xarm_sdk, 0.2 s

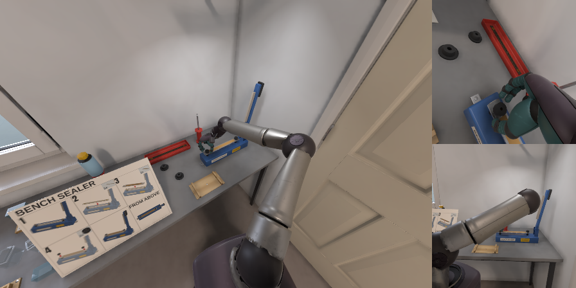R 642 -4 837, -4 -3 -100, 66 75 -4, 39, tips 15 20 125, 23 74 125, 6 74 125, -10 40 66, -21 39 60. Base. Camera 22 128 1461, 71 -22 -67, -29 -96 0
arm.set_servo_cartesian([641.5, -3.5, 836.9, -177.5, -0.6, 138.8])
arm.set_gripper_position(348)
arm.move_thumb(15.0, 19.6, 124.6)
arm.move_index(23.3, 73.8, 125.3)
arm.move_middle(6.0, 74.0, 125.3)
arm.move_ring(-9.6, 40.2, 65.8)
arm.move_little(-21.3, 38.9, 59.9)
base.move(0.0, 0.0, 0.0)

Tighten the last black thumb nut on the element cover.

arm.set_servo_cartesian([640.6, -4.8, 835.1, -179.8, 0.2, 153.8])
arm.move_thumb(15.2, 19.6, 124.7)
arm.move_middle(6.0, 73.9, 125.3)
arm.move_ring(-9.7, 40.3, 65.8)
arm.move_little(-21.1, 38.9, 60.0)
base.move(0.1, 0.0, 0.0)
